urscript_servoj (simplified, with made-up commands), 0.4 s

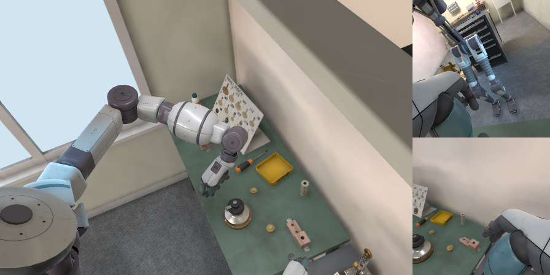R joints 48 57 -22 125 73 -70 40, 595 -194 316, -12 45 -88, 97 26 0, 119, tips 21 -14 152, 30 130 154, 6 130 155. L joints 103 50 -98 98 119 -94 -114, 574 241 195, 0 0 -100, 94 34 0, 29, tips 25 -24 134, 24 -93 135, 9 -54 93. Torso joints 514. Camera 399 -511 1438, 15 62 -77, 90 -40 -15
right: servoj([0.8331, 0.9989, -0.3771, 2.1808, 1.2799, -1.2235, 0.7017])
right: rq_move(0)
right: set_thumb([0.021, -0.014, 0.152])
right: set_index([0.030, 0.130, 0.154])
right: set_middle([0.006, 0.130, 0.155])
left: servoj([1.7959, 0.8791, -1.7110, 1.7053, 2.0786, -1.6351, -1.9977])
left: rq_move(193)
left: set_thumb([0.025, -0.024, 0.134])
left: set_index([0.024, -0.093, 0.135])
left: set_middle([0.009, -0.054, 0.093])
set_torso([0.514])

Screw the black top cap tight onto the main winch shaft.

halt
